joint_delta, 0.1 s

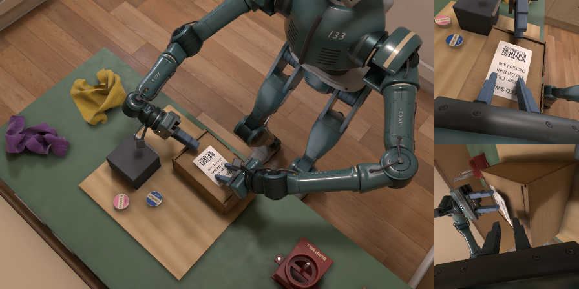R joints 56 24 -39 58 -68 93 16, 538 -87 119, -24 89 -40, -2 -41 -91, 23. L joints 86 36 -99 83 -50 44 -60, 538 34 104, 7 -76 -65, -100 -7 -2, 36. Torso joints 362. Base. Camera 957 352 1290, -35 -29 -89, -67 74 2

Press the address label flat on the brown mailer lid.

R506543517538525528528527 L509495495498499512515500 B500500500
